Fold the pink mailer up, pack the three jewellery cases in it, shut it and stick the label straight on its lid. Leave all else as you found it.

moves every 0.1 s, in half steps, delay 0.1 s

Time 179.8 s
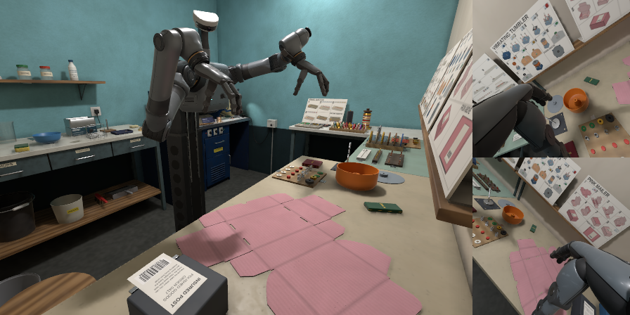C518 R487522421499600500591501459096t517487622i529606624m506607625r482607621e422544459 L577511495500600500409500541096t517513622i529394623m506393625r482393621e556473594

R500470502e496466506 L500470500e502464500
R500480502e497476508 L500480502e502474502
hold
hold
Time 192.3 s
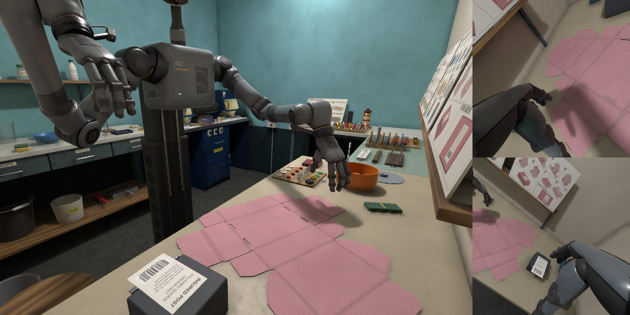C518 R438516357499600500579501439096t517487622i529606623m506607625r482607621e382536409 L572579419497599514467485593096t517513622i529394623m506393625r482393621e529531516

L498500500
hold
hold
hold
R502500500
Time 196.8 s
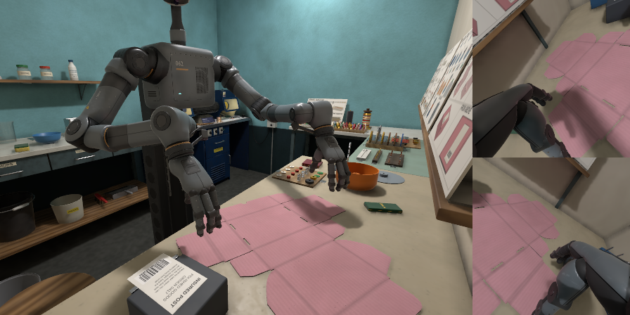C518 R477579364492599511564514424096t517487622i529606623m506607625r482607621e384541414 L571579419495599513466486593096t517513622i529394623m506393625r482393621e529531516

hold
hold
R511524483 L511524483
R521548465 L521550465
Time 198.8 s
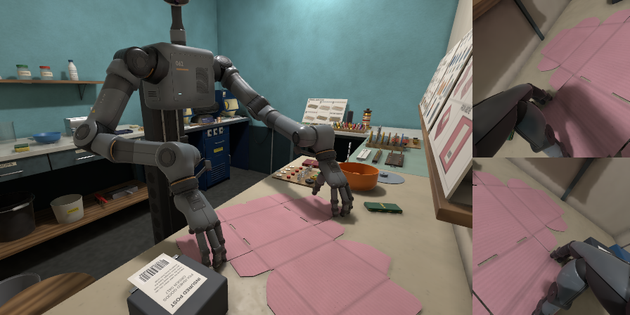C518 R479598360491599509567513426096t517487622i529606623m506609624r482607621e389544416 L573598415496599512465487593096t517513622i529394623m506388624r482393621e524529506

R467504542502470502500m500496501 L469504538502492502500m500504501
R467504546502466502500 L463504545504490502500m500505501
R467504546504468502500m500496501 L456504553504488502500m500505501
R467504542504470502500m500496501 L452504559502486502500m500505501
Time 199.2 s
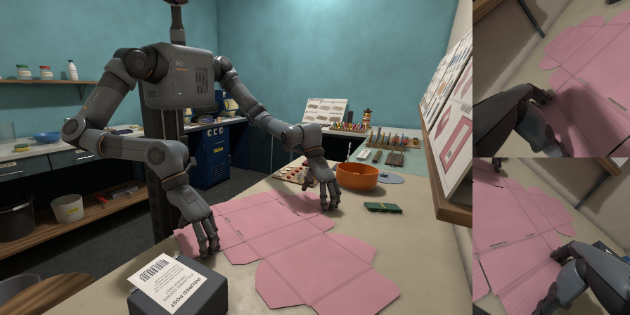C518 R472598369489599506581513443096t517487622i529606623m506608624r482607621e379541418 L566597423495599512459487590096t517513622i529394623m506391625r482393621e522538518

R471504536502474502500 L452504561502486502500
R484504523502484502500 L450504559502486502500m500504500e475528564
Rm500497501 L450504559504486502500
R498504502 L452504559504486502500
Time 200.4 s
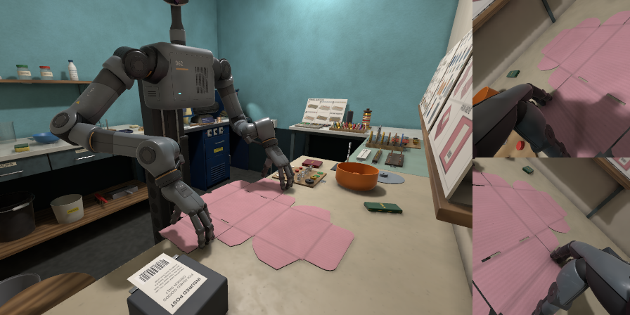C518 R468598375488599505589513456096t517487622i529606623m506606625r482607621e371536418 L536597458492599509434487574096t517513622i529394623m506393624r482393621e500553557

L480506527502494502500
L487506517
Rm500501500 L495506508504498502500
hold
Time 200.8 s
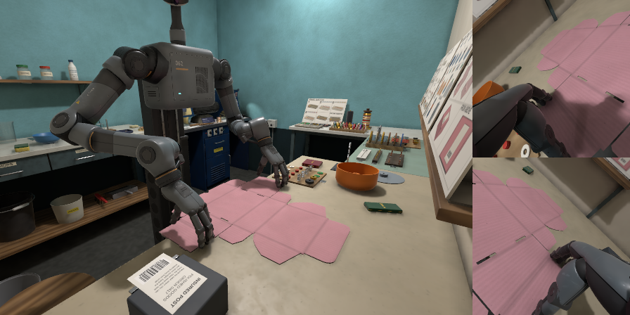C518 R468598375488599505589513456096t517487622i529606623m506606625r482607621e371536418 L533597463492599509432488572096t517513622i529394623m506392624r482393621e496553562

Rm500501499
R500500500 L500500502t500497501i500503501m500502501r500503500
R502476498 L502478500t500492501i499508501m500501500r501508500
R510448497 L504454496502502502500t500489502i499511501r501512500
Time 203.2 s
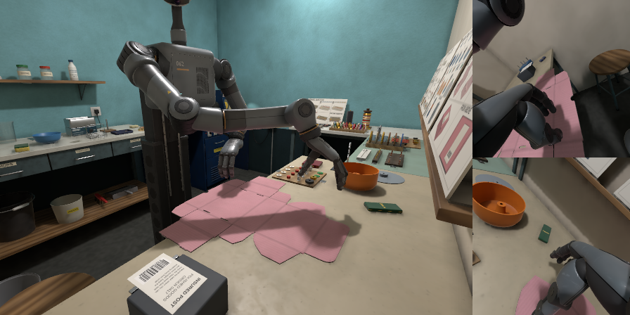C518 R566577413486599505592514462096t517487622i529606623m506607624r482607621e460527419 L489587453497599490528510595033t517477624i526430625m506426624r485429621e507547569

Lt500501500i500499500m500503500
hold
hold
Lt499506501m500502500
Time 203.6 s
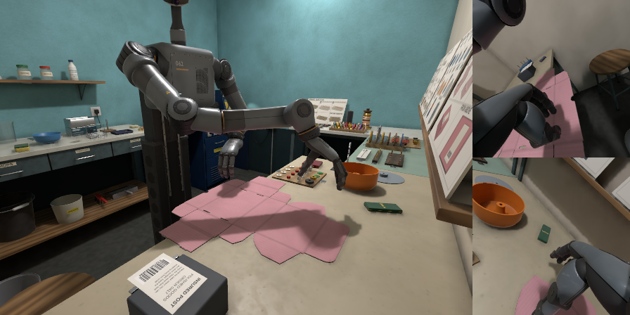C518 R566577413487599505592514462096t517487622i529606623m506607624r482607621e459528419 L489587453497599490528510595028t517474623i526431624m506428624r485429621e507547569

R500500500
hold
hold
hold
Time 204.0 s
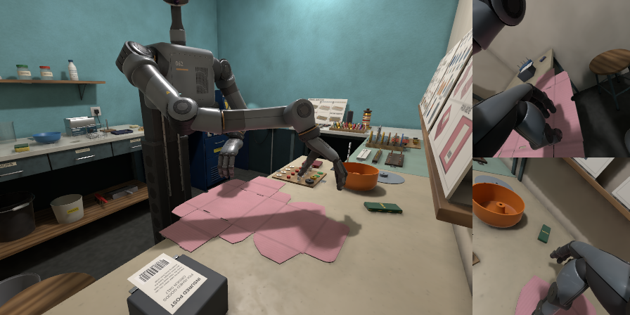C518 R566577413487599505592514462096t517487622i529606623m506607624r482607621e459528419 L489587453497599490528510595031t517477624i526430624m506429624r485429621e507547569

Rt505503501i500502499
Rt533523502i501509496m500508499r500503499
Rt557553490i503526484m500521495r499512495
Rt554580470i504534476m500532489r498524488
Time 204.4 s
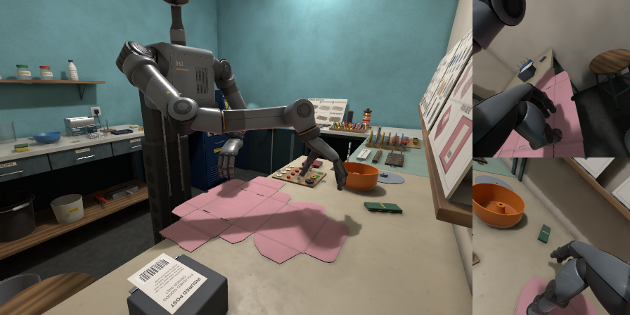C518 R566577413487599505592514462096t536498624i529610622m506612624r482608621e459528419 L489587453497599490528510595031t517477624i526430624m506429624r485429621e507547569

Rt519590454i503528477m500530484r497527484
Rt485570460m500524483r497524482
Rm500514487
Rt486512494i500502497m500507493r499507493
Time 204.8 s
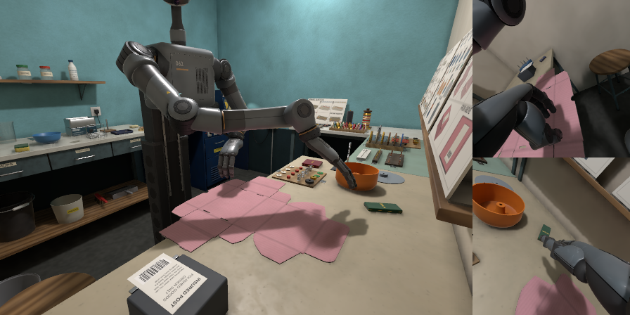C518 R566577413487599505592514462033t570595578i533640600m506648606r479639602e459528419 L489587453497599490528510595031t517477624i526430624m506429624r485429621e507547569

Rt496503499i498485509m500492506r500499501
Rt503497502i496461512m500467516r502480512
Rt505495503i495449506m500445512r504455515
Rt503496503i496460495m500451501r505445505
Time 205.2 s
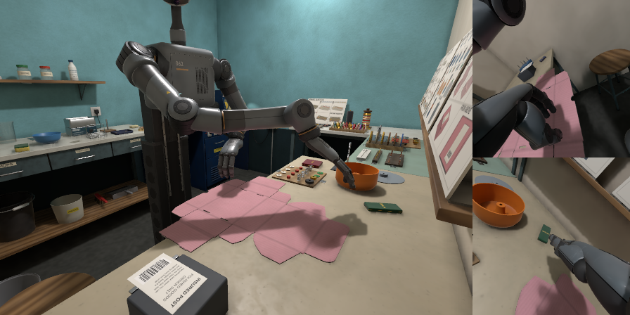C518 R566577413487599505592514462005t562600576i530613613m506630616r480631607e459528419 L489587453497599490528510595031t517477624i526430624m506429624r485429621e507547569

Rt504496503m500468495r504458494
Ri499493497r502479492
Ri500496498m500493497
hold
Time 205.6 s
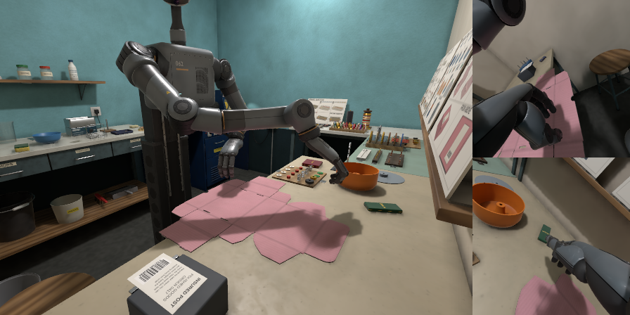C518 R566577413487599505592514462000t567595579i527583606m506588613r484580606e459528419 L489587453497599490528510595031t517477624i526430624m506429624r485429621e507547569

R504514496 L500512502t500506500i501494500m500494500r499494500
R515540493500502500500 L504534506500502500500
R521554493 L507548509
R518554495 L508546507
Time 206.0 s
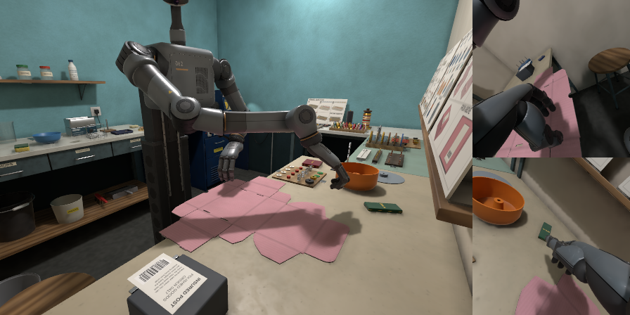C518 R568583412487599506591514462000t567595580i527581605m506585611r484579606e461527421 L489592454497599490529510595041t517482624i526424624m506424624r485424621e507547569

R510552497 L504536504
R504548498 L500526502
R500544500 L498520500
R498542500 L498520500
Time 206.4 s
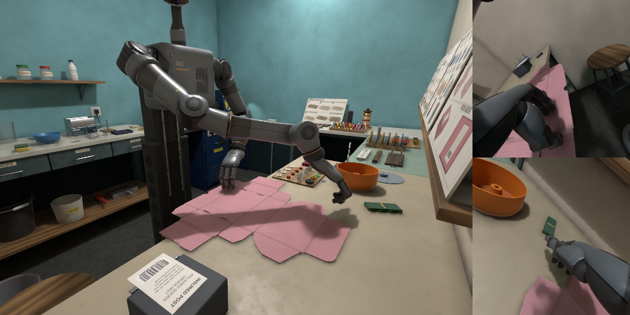C518 R570594412487599505591514462000t567595580i527581605m506585611r484579606e465526426 L490599455497599490529510595043t516483624i526424624m506423624r485423621e506547570

R494534506 L500514500
R485516513
R477502516 L500504500r500499500
R473498518
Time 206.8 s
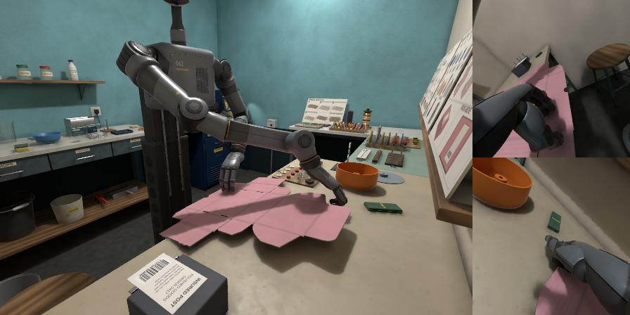C518 R567600414487599505591514462000t567595580i527581605m506585611r484579606e465528428 L490602455497599490529511595043t517483624i526424624m506423624r485423621e505547570

R475500518
R477502518
R481500513 L502490502
R490500505 L502468500
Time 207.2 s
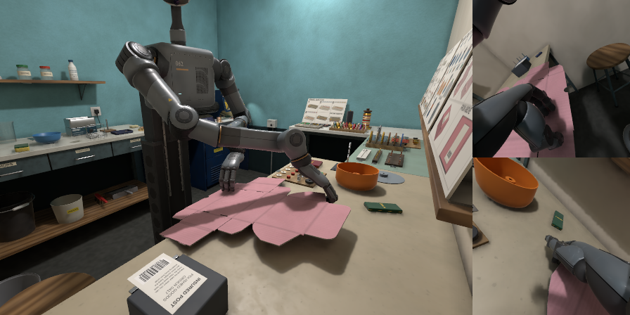C518 R562600418488599505591513462000t567595580i527581605m506585611r484579606e457534425 L490602455497599490529511595043t517483624i526424624m506423624r485423621e505547570

L512452501
L528450506502502500500
L553464514504502498500
L581482518504500498500
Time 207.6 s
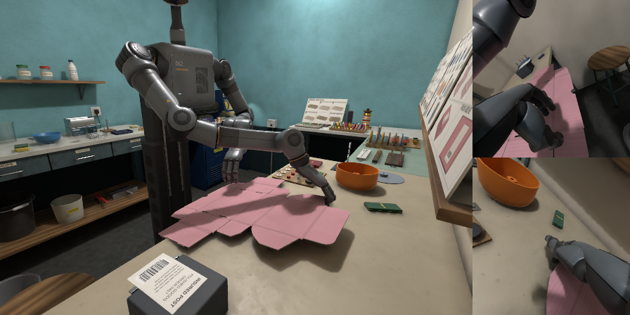C518 R561600418487599505591514462000t567595580i527581605m506585611r484579606e456535425 L495592456497600491529510595043t517483624i526424624m506423624r485423621e509545571

L597496521506500500500
L601500521506500498500
L601500521506500498500
L601500523508500499500
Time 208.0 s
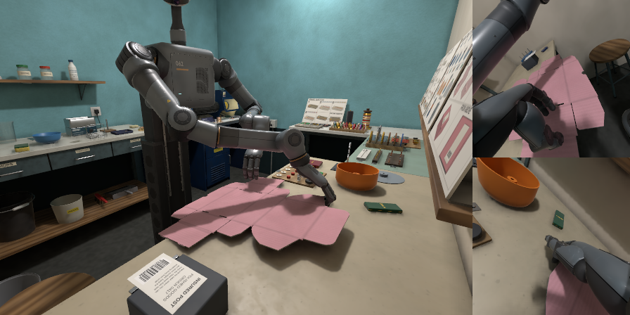C518 R561600418487599505591514462000t567595580i527581605m506585611r484579606e456535425 L516591460499600495529505595043t517483624i526424624m506423624r485423621e520536573

L585510520506500498500
L559526512504500498500
L532536506
L512536503
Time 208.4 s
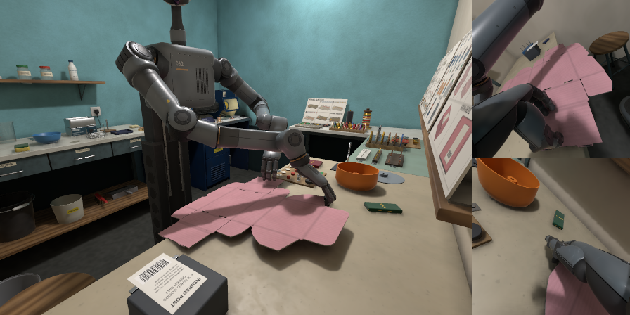C518 R561600418487599505591514462000t567595580i527581605m506585611r484579606e456535425 L533595464499600499530501596043t517483624i526424624m506423624r485423621e527529573

L500532502
L498530502
Rr500499500 L498528502
hold
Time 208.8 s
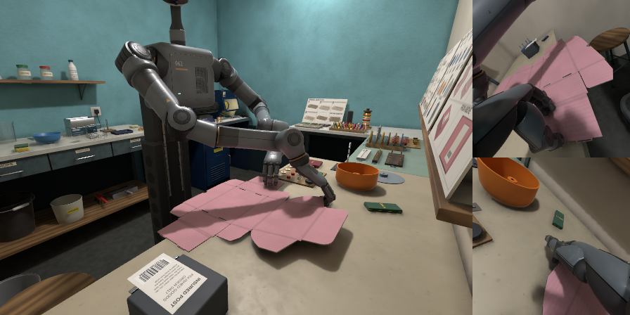C518 R561600418487599505591514462000t567595580i527581605m506585611r484580606e456535425 L533599464500600499530501596045t516485623i526424624m506423624r485423621e527530571

L500528504
L500528506
Lt501497501i500499501
hold
R502498500500502500500r500498500 Lt501496501m500499501
R496478504500502498500
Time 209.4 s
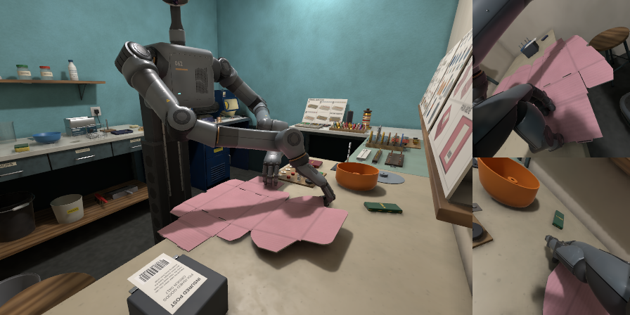C518 R561600418487599505591514462000t567595580i527581605m506585611r484580606e456535425 L533599464501600500530500596045t516485624i526424625m506423624r485423621e527531571

R487458509498504496500e472508476 Lt501496500i500498500
R481450513498504496500e470504468 Lt501496500
R481450515498504496500e472506476 Li500498500
R479452517498506496500r500497499e473510486 Lt501495500
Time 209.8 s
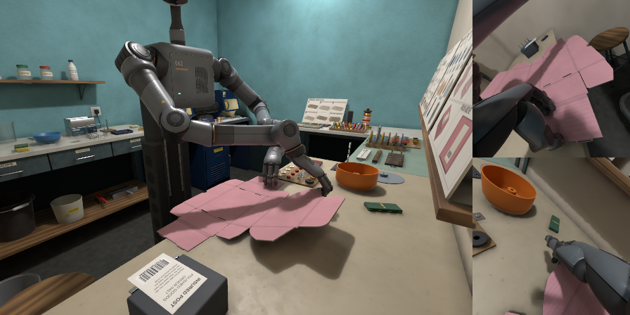C518 R558591420491599504591510460000t567595580i527581605m506585611r484580606e451536421 L533599464501600500530500595045t516485624i526424625m506423625r485423621e527531571

R476452520496508496500e474514492 Lt502495500
R472450526496510494500e472516494 Li500498501
R466448530496510494500 Lt502495500m500501500
R459448535496510496500
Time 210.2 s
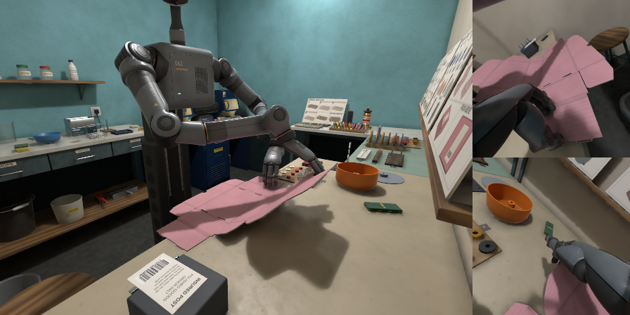C518 R553580425496600503589505454000t567595580i527581605m506585611r484579605e445539418 L533599464501600500530500595045t516484624i526424625m506423625r485423621e527531571

R453452541498512498500 Lt502494500i500497500
R449458544500512500500
R447464544502508502500
R445472546502504506500r500498500
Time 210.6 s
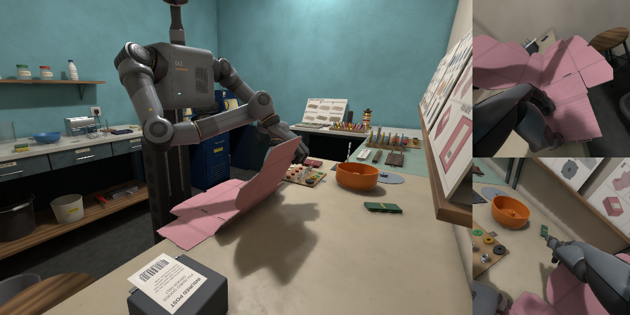C518 R542569434499600501585501447000t567595580i527581605m506585611r484579605e438543419 L533599464500600500530500595044t516484624i526423625m506423625r485423621e527531571

R441480546502502506500
R438488548504500506500e475514508 Lt502494500i500498500
R438496548503500508500 Lm500499500
R439506546503500508500
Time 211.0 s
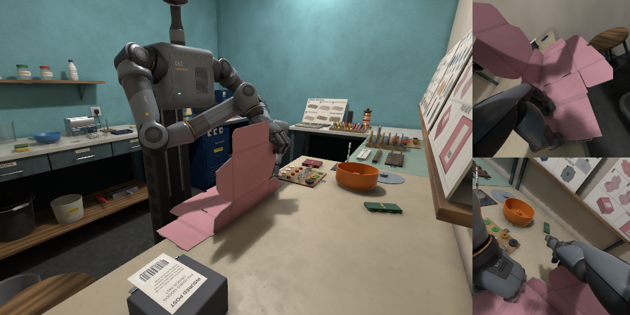C518 R528563445497600503583504445000t567595580i527581605m506585611r484578606e433547422 L533599464501600500530500595045t517484624i526423625m506423625r485423621e527531571

R439514546505500510500
R441522546507500513500
R445530544509500515500
R451536539507500515500 Li500499501
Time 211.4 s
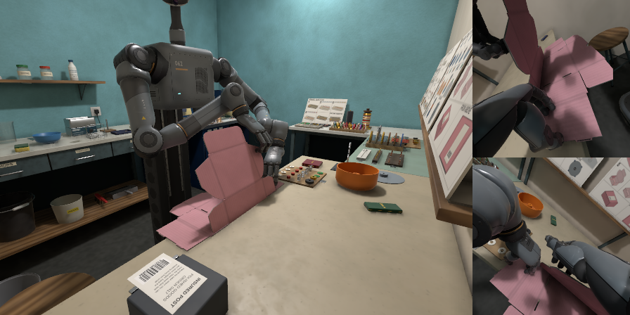C518 R513565456491599507583511445000t567595580i527581605m506585611r484578606e425551426 L533599464501600500530500595045t517483624i526422625m506423624r485423621e527531571

R458538533507500513500e471508510
R464540527507500511500r500500499
R470538522505500508500 Li500499500
R483524513504500506500m500499500r500501500
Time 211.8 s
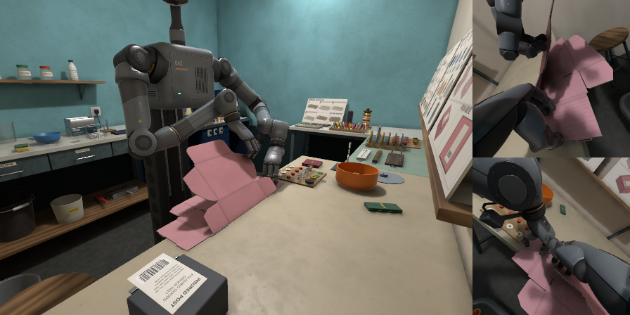C518 R503573465482598512582521446000t567595580i527581605m506586611r484578605e419553429 L533599464500600499530500595045t517484624i526423625m506423625r485423621e527530571

R500506500502500502500 Lt503494500
R525480482498500496500m500498500 Li500501500m500501500
R547460465495500492500 Lm500501500
R557456456493500489500 Li500501500m500499500
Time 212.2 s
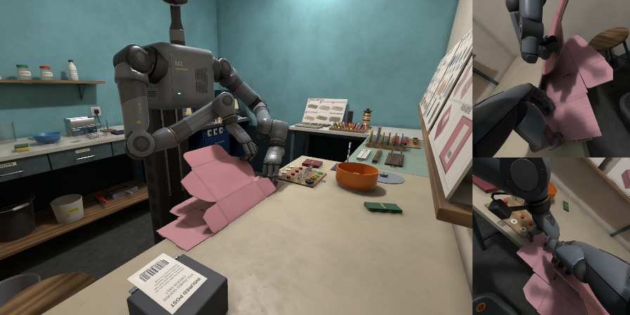C518 R502574465482598512582522446000t567595580i527581605m506585611r484578605e418554429 L533599464501600500530500595044t517483624i526422625m506423625r485423621e527530571

R561462454491500487500 Lm500499500
R566470453493500487500
R566478451495500490500e534482476 Lm500499500
R564486452495500492500m500501500 Li500501500
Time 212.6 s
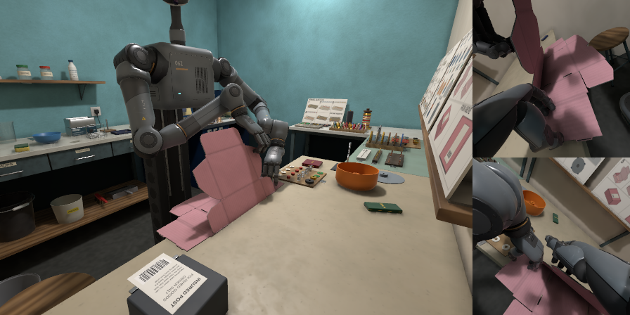C518 R515565455490599506583512445000t567595580i527581605m506584611r484579605e427551426 L533599464501600500530500595044t517483624i526423625m506423625r485423621e527530571

R559494454496500494500
R553500460498500494500
R547504465498500496500
R544508467498500496500 Li500501500
